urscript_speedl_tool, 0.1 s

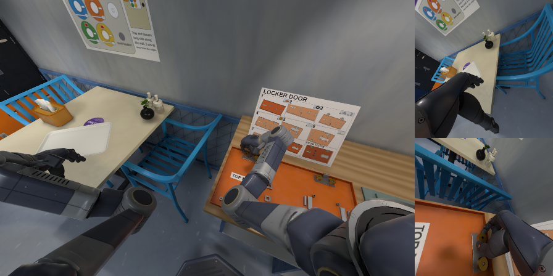R 198 637 491, 0 100 0, -61 0 79, 9, tips 16 30 124, 16 63 125, 7 45 62, -10 43 56, -22 42 51. L -424 445 260, 0 100 0, 19 0 -98, 96, tips 15 12 123, 21 -106 124, 4 -106 125, -13 -107 122, -28 -104 102. Base. Camera 667, 0 73 68, 100 0 0

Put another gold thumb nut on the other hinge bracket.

speedl(in_tool([0.000, 0.000, 0.000, 0.00, 0.00, 0.00]), a=5) # right
rq_move(255) # right
set_thumb([0.000, 0.000, 0.000]) # right
set_index([0.000, 0.000, 0.000]) # right
set_middle([0.000, 0.000, 0.000]) # right
set_ring([0.000, 0.000, 0.000]) # right
set_little([0.000, 0.000, 0.000]) # right
speedl(in_tool([0.000, 0.000, 0.000, 0.00, 0.00, 0.00]), a=5) # left
rq_move(0) # left
set_thumb([0.000, 0.000, 0.000]) # left
set_index([0.000, 0.000, 0.000]) # left
set_middle([0.000, 0.000, 0.000]) # left
set_ring([0.000, 0.000, 0.000]) # left
set_little([0.000, 0.000, 0.000]) # left
set_base([0.000, 0.000, 0.00])
